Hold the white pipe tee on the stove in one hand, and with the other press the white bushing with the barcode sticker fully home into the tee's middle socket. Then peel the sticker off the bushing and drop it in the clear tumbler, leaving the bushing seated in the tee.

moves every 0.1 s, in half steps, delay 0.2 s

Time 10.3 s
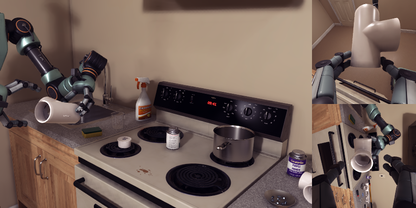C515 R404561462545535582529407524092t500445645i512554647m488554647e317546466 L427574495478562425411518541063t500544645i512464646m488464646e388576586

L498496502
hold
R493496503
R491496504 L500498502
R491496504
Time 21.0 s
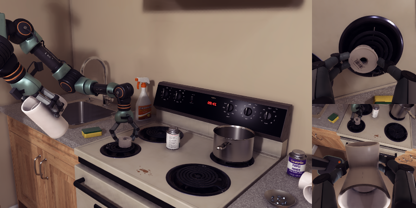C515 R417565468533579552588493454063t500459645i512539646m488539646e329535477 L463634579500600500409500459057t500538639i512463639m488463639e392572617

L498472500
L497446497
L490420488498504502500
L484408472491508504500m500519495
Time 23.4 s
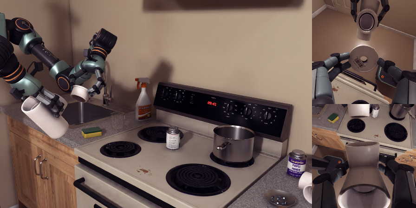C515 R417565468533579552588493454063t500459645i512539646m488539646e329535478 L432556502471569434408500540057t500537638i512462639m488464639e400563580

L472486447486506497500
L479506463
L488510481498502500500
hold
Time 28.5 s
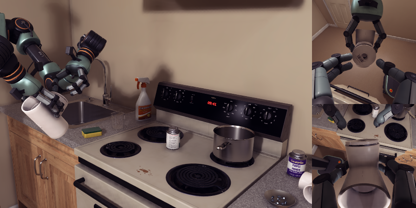C515 R417565468533579552588493454063t500459645i512539646m488539646e329535477 L423555483468561428411506544043t500531630i512470631m488470631e392564568

Lt500499505i500509497m500506498
Lt500503501i500501500m500501500
Lt500500497i500498501
hold
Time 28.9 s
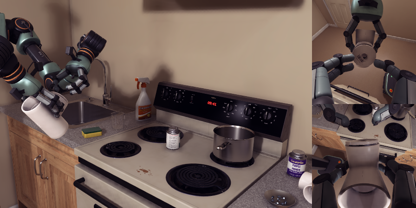C515 R417565468533579552588493454063t500459645i512539646m488539646e329535477 L423555483468561428411506544038t500530633i512476629m488473629e392564568

hold
L496498501
L495500497
L493504494
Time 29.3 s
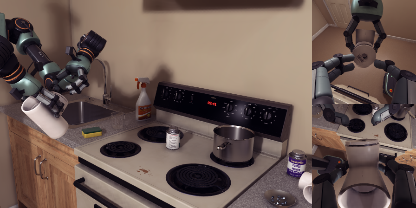C515 R417565468533579552588493454063t500459645i512539646m488539646e329535477 L423555483468561428411506544040t500529630i512472631m488472630e392564568

L493504492
L493504492
L493504492
L493504494
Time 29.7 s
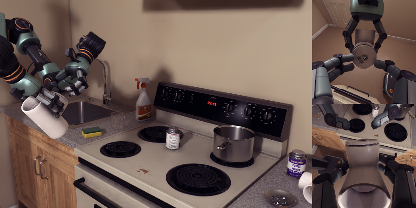C515 R417565468533579552588493454063t500459645i512539646m488539646e329535477 L423556481468561428411506544040t500529630i512472631m488472630e391565567

L493504494
L493504494
L493504494
L493504492
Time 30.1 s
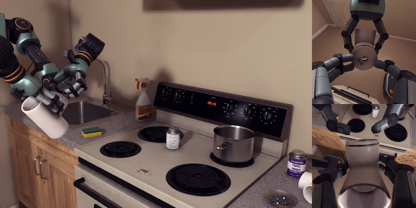C515 R417565468533579552588493454063t500459645i512539646m488539646e329535477 L422558480468561428411506544040t500529630i512472631m488472630e390565566

L493504492
L493504492
L493504494
L493504494
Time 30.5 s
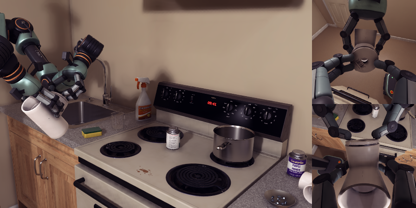C515 R417565468533579552588493454063t500459645i512539646m488539646e329535477 L421559478468561428411506544040t500529630i512472630m488472630e389565565

L491506494
L491506492
L490508490m500500501
L490508490i500499501
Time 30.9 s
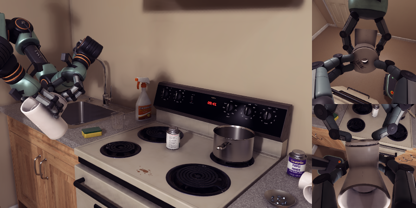C515 R416566467533579551588493454063t500459645i512539646m488539646e329535477 L421560477468561428410506544040t500530629i512472630m488472630e388566565

L488510489t500499501
L488510487
L488512487
L487512485
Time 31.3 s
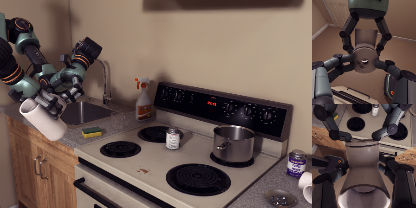C515 R416567466533580551588493453063t500459645i512539646m488539646e329535477 L420560476468561428411506544040t500530629i512472630m488472630e388566564

L487514485i500499502m500500502
L487516483t500499502
L487516483
R495496503500500500500 L497496503500500500500
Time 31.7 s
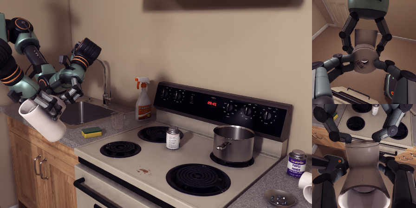C515 R415567465533580550588494453063t500459645i512539646m488539646e329535477 L420561475468561428411506544040t500529628i512472630m488472630e387566563

Li500498503m500499503
L495498503500500500500t500499502i500498502
R495494505 Lt500501500i500500499m500500499
Li500500499m500500499
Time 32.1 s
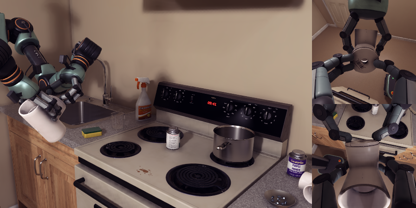C515 R415567465533580550588494453063t500459645i512539646m488539646e329535477 L420561475468561428411506544040t500528630i512471632m488471632e387566563

L496500499t500501499i500501499m500501499
L497498503
L501490513
L504482521
L507478524
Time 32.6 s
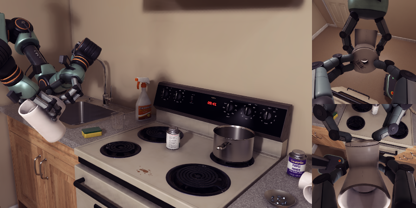C515 R415567466533580551588494453063t500459645i512539646m488539646e329535477 L420561476468562428411506544040t500529629i512472630m488472631e388566564

L507476524
L507478524
L506480522
L501488513
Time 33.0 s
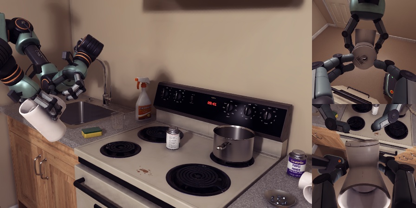C515 R416567466533580551588494453063t500459645i512539646m488539646e329535477 L422556481468562428411506544040t500529629i512472630m488472631e391565567

L499494506
hold
hold
hold
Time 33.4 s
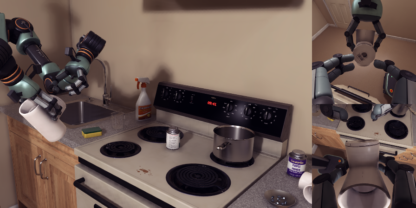C515 R416567466533580551588494453063t500459645i512539646m488539646e329535477 L423555482468562428411506544040t500529629i512472630m488472631e392564568

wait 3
L497502493503508505500
L499506484504516509500
L504510472505524513500
L508514465506528518500
L505514466506528518500
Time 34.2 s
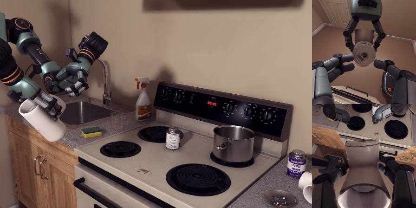C515 R415567466533580551588494453063t500459645i512539646m488539646e329535477 L423556480460561432414501551040t500529629i512472630m488472631e394559564

L500512471505522513500
L496510481503514507500
L493508484502508502500
L490508488
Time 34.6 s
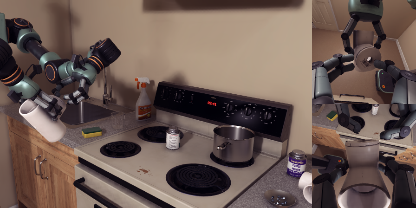C515 R416567465533580551588494453063t500459645i512539646m488539646e329536477 L425560474442558443425489566040t500529629i512472630m488472631e399545556

L488508489
hold
L495504497
L498504500
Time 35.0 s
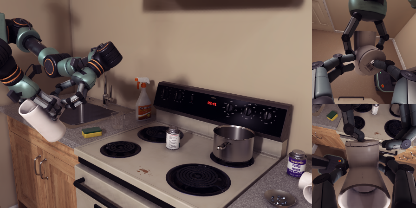C515 R415567465533580550588494453063t500459645i512539646m488539646e329536477 L423561471440558445427489567040t500529629i512472630m488472631e398543554

L502504500
L503502503500498500500t500499502
L503500505
L503496507
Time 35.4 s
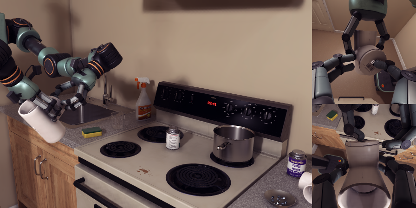C515 R415568465533580550588494453063t500459645i512539646m488539646e329536477 L424562471440558445427488567041t500530629i512472630m488472631e399542554

L500494508
L502490511
L499490512t500500499
L501490513
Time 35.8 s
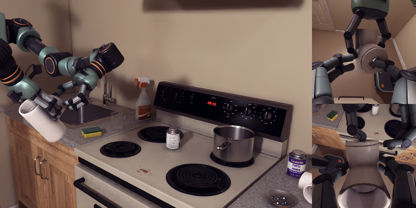C515 R416567466533580551588494453063t500459645i512539646m488539646e329536477 L426562472440558445427488567040t500529631i512472630m488472631e399542555

L501490513
L502490511t500500498
hold
Lt500500497
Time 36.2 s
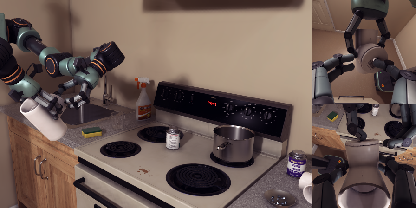C515 R416566467533579551588493453063t500459645i512539646m488539646e329535477 L426561473441558444426489567040t500529631i512472630m488472631e400543555

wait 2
L503490513497494495500t500500497
L506488518494488491500
L508490518494484489500
L507490516494482489500
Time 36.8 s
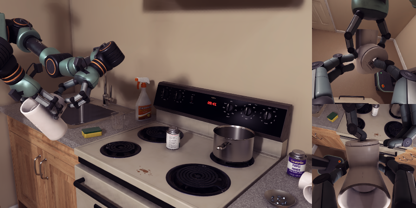C515 R416566467533579551588493453063t500459645i512539646m488539646e329535477 L426561473444558441424491564040t500529630i512472630m488472631e398547557

L505490513492480488500t500499496
L503490513492482488500
L503492513492482488500
L503492513494482489500t500497496
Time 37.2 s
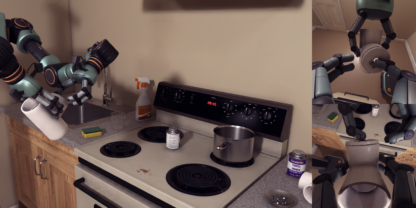C515 R416566467533579551588493453063t500459645i512539646m488539646e329535477 L427560474459559430415502552042t500531630i512472630m488472631e395557562

L503492513494482489500t500496496
L501490513493482486500
L501490513493482486500t500495496
L501490513492482488500
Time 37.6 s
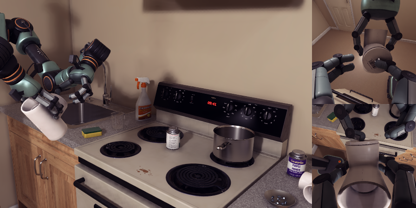C515 R416566467533579551588493453063t500459645i512539646m488539646e329535477 L428560474472558423409511541043t500532630i512472630m488472631e390565566

L501490513492482488500t500494495
L501490513492482488500t500493495
L501492513495482487500
L499492512493482486500t500491494
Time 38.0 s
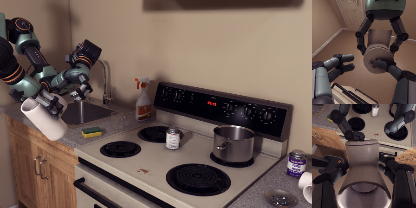C515 R416566467533579551588493454063t500459645i512539646m488539646e329535477 L428559475488555417406521527044t500533631i512472630m488472631e385571569

L499492512493482486500t500490493
L496494509492482488500
L495496505495488493500t500498500
Lt500500501
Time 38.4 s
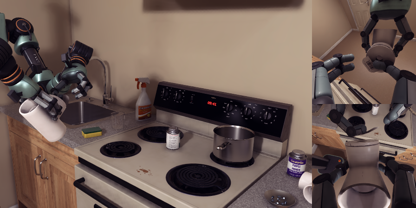C515 R415567466533580551588494453063t500459645i512539646m488539646e329535477 L429558477505551414406531512035t500524625i512472630m488472631e379576571

Lt500502502
Lt500503503
Lt500503503
Lt500503502
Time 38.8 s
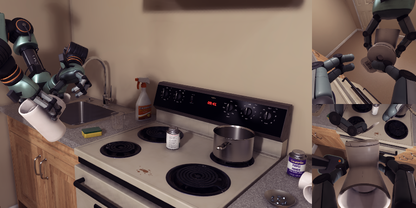C515 R416567466533580551588494453063t500459645i512539646m488539646e329535477 L429558477508550414406532510036t500526627i512472630m488472631e378577571

Lt500503502
hold
hold
hold
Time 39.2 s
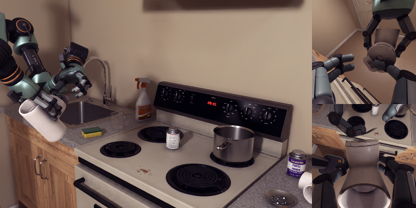C515 R415567466533580551588494453063t500459645i512539646m488539646e329535477 L429558477508550414406532510039t500529629i512472630m488472631e378577571

L506484520t500501500
L514474542502498502500
L523478572509496508500
L525496593515494517500
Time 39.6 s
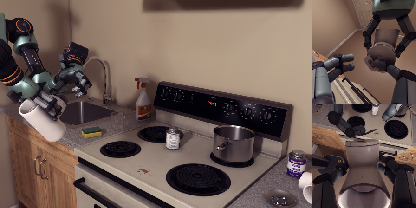C515 R415567465533580551588494453063t500459645i512539646m488539646e329535477 L431555481508550414406531510040t500530630i512472630m488472631e381576574

L523514601520490523500
L520530598523488525500
L517538594527486528500
L515538591527484526500t500499500
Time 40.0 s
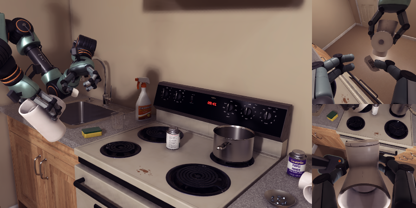C515 R416567466533580551588494453063t500459645i512539646m488539646e329535477 L436558501505562422402516507041t500530630i512472630m488472631e392574591

L515540593527484526500
R494496501500498498500 L514538595528484524500
R495496505499494494500 L516538596528482522500
R494498509500488490500 L516538596528480522500
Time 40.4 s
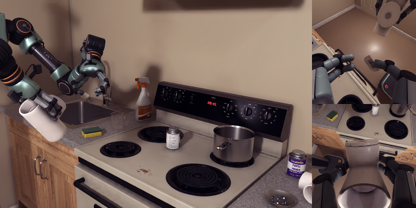C515 R416567466533580551588493454063t500459645i512539646m488539646e329535477 L440567520500576435400497496040t500529630i512472630m488472631e397569608

R493500513501482484500 L517538594528480520500
R495498513501476478500 L515538591529480518500
R495498515502472474500 L515540593529478518500
R495500515502472472500 L514540595529478518500
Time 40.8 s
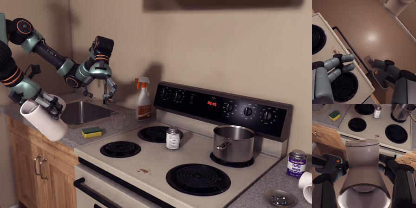C515 R416567468535576555592484464063t500459645i512539646m488539646e328538477 L444576540496587451403485480040t500529630i512472630m488472631e400563621

R494500517500474471500 L516538596529478516500
R494498517500474471500 L515538593530478515500
R494498517500474471500 L514540595530476513500
R494502517500476471500 L514540595531476509500
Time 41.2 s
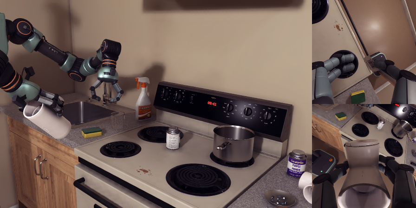C515 R416568471538570561592468480063t500459645i512539646m488539646e327541477 L447583557492594466409479464040t500529630i512472630m488472631e400557631

R494500517500476471500 L513536593531476507500
R495500515500476469500 L510534594531476507500
R495500515498478469500 L508534598531474507500t500500499
R495500515498480469500 L506532597532474505500
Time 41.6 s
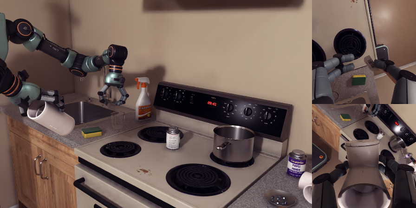C515 R416568475540560569585447498063t500459645i512539646m488539646e325544477 L451593579489599488420484442040t500529630i512472630m488472631e399553638

R496498518498480469500 L501530598532476503500
R494500517499480467500 L499528602532476503500
R494500517499480467500 L497526602532476503500
R494500517499480467500 L494524605532474503500
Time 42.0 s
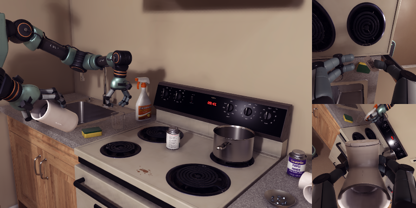C515 R416569478542553574572432509063t500459645i512539646m488539646e324547478 L452599597486599505430494428040t500529629i512472630m488472631e397549645

R497500516499482467500 L492520603533476501500t500500501
R497500516499484467500 L490520604533476499500
R495500515499484467500 L488518606533476497500
R495500515499486467500 L485518607532478495500
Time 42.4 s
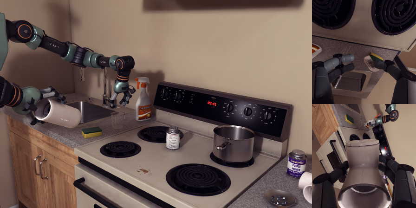C515 R416569481543544579552417518063t500459645i512539646m488539646e324548478 L452605619482595524444511418040t500529629i512472630m488472631e396544650

R495500513498490473500 L486516603532480495500
R494498509498492481500 L485516597530480494500
R495496505 L487512579526484493500
L490506557518488494500
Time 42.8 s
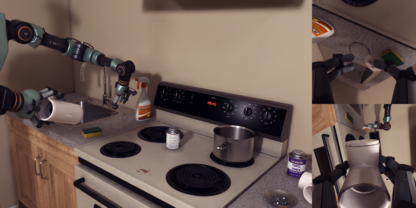C515 R416570485544536583531408524063t500459645i512539646m488539646e323550479 L450610643479587544460533415040t500529630i512472630m488472631e394538655

L492502529509494496500t500501500
hold
hold
hold
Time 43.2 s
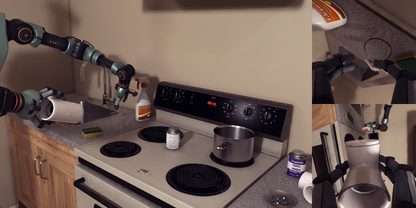C515 R416570485543535583530408524063t500459645i512539646m488539646e323550479 L449611651479584550466542416040t500529630i512472630m488472631e394536657

hold
hold
Lt500499500
L494494501
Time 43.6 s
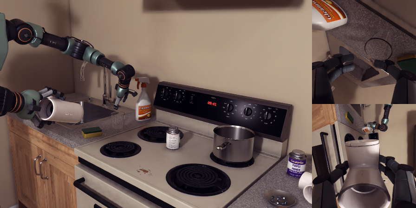C515 R416570485543535583530408524063t500459645i512539646m488539646e323550479 L449611651479584550466542416041t500530630i512472630m488472631e394536657

hold
hold
hold
hold
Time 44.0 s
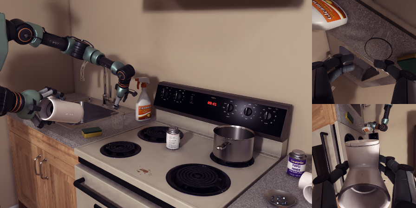C515 R416570485543535583530408524063t500459645i512539646m488539646e323550479 L449611651479584550466542416040t500529630i512472630m488472631e394536657

L497498503t500506502i500493505m500492505
Lt500509509i500484516m500484516
L499498506t500515516
L500498510i500492509
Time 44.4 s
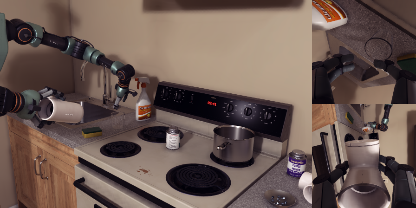C515 R416570485543535583530408524063t500459645i512539646m488539646e323550479 L449611651479584550466542416047t500532631i512468634m488468634e394536657

L502498511t500507506
L502498511t500502501
L500498508
L500500508
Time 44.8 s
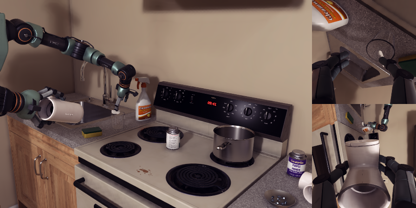C515 R416570485543535583530408524063t500459645i512539646m488539646e323550479 L451611653479584550466542416072t500546646i512456647m488456646e394537656

L500500508
L500498510
L500498510
L500498508
